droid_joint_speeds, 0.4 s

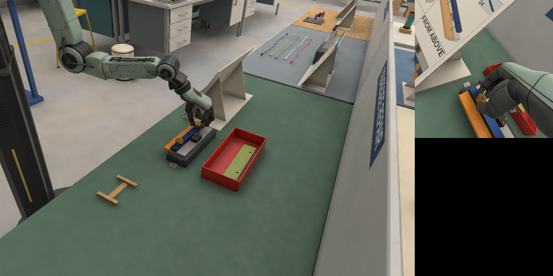R joints 34 7 92 9 -63 -15, 553 -266 75, 0 1 -100, 93 -36 -1, 19, tips 18 36 149, 31 75 150, 8 75 149, -14 51 68. Torso joints 825. Base. Camera 118 -1179 712, 38 72 -57, 91 -41 10

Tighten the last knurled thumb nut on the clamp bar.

[-0.30, -0.02, 0.02, -0.90, -0.06, 1.49, 0.96, 0.000, 0.000, 0.000, 0.000, 0.000, 0.000, 0.000, 0.000, 0.000, 0.000, 0.000, 0.000, 0.000, 0.000, 0.000, 0.000]
